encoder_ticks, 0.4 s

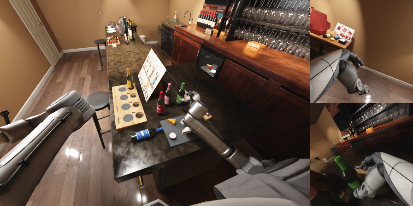R joints 4 36 -15 112 -17 -63 129, 647 -419 108, 82 24 -53, 27 -96 -1, 70, tips 11 7 134, 26 93 135, 6 93 135, -11 44 71. L joints 85 -2 131 79 -106 2 91, 686 604 121, 78 32 -54, 39 -92 1, 66, tips 12 -10 134, 25 -91 136, 6 -92 135, -11 -43 71. Torso joints 930. Base. Head -18 44. Camera 135 -27 633, 68 -23 -69, -31 -95 0
2096,2453,1872,3321,1857,1328,3521,70,11,7,134,26,93,135,6,93,135,-11,44,71,3014,2023,3543,2944,838,2074,3088,66,12,-10,134,25,-91,136,6,-92,135,-11,-43,71,930,0,0,2048,1839,2545

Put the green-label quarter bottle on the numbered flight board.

2142,2432,1860,3266,1850,1336,3518,61,12,15,134,26,89,135,7,88,135,-10,44,71,3018,2025,3549,2946,836,2079,3085,66,12,-10,134,25,-92,136,6,-92,135,-11,-43,71,931,0,0,2048,1840,2545
